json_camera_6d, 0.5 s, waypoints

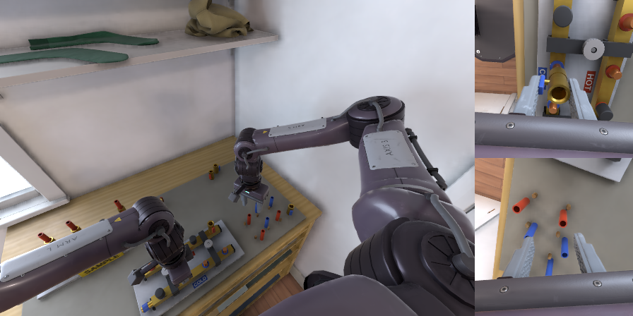R 54 177 722, 9 75 66, -84 -30 45, 50. L -166 342 582, -1 74 67, -56 -56 61, 35. Base. Camera 764, 0 -74 -67
{"right": {"position": [0.054, 0.177, 0.722], "rotation": [-0.536, 0.590, -0.604, -0.840, -0.301, 0.452], "gripper": 0.050}, "left": {"position": [-0.166, 0.342, 0.582], "rotation": [-0.827, 0.374, -0.420, -0.562, -0.557, 0.611], "gripper": 0.035}, "base": [0.000, 0.000, 0.000]}

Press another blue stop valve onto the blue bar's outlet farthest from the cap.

{"right": {"position": [0.135, 0.179, 0.758], "rotation": [0.392, 0.568, -0.724, -0.911, 0.346, -0.222], "gripper": 0.050}, "left": {"position": [-0.166, 0.345, 0.584], "rotation": [-0.827, 0.376, -0.418, -0.563, -0.555, 0.613], "gripper": 0.000}, "base": [0.000, 0.000, 0.000]}
